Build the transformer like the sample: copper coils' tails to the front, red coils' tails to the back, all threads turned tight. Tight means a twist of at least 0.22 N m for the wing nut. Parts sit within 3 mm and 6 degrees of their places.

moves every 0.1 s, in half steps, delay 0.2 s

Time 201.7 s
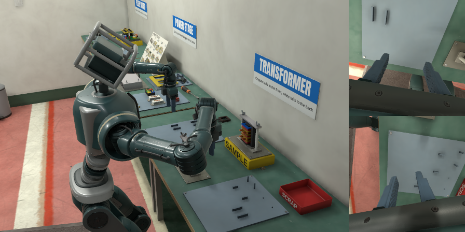C525 R527690554500600500575499566034e508645481 L489698687500600499535500406067e421648717

hold
hold
hold
hold
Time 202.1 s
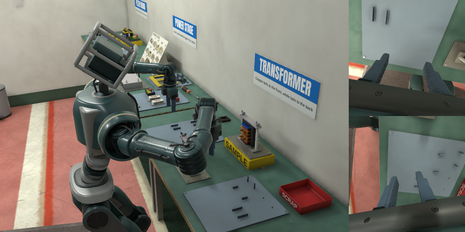C525 R527690554500600500575499566034e509645482 L489698687500600499535500406067e421648717

hold
hold
hold
hold
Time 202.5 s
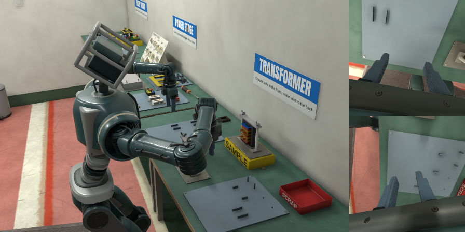C525 R527690554500600500575499566034e509645482 L489698687500600499535500406067e421648717

done
